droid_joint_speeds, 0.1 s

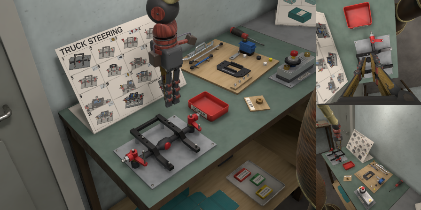R joints -38 22 35 91 -1 33 -49, 467 337 1035, 0 -1 -100, -100 5 0, 15. Torso joints 415. Base. Camera -200 773 1621, 68 -40 -61, -55 -83 -7

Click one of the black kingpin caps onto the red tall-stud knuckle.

[-0.37, 0.21, -0.11, -0.27, 0.00, 0.19, 0.39, 1.00, 0.000, 0.000, 0.000, 0.00]
